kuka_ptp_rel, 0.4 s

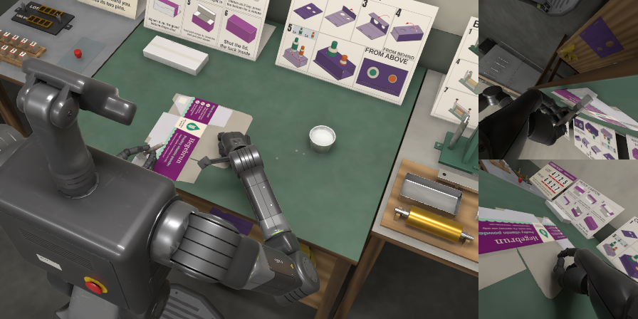R joints 24 26 -44 104 27 -53 16, 464 -45 794, 13 16 -98, 82 54 20, 0, tips 32 78 95, 28 110 121, 5 40 64, -10 38 59, -22 37 54. L joints -21 47 -22 132 47 -23 -143, 336 128 873, 94 -34 1, 26 72 64, 8, tips 15 -34 124, 21 -58 125, 4 -56 125, -13 -51 121, -28 -54 110. Torso joints 312. Base. Camera -319 -427 1976, 54 24 -81, 42 -91 1

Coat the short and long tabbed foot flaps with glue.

R: SET_index({index_x -0.2, index_y 0.9, index_z -0.1})
L: PTP_REL {A1 0.44, A2 -1.43, A3 -0.32, A4 0.19, A5 -1.25, A6 -1.29, A7 0.38}
L: GRIP(0.0)
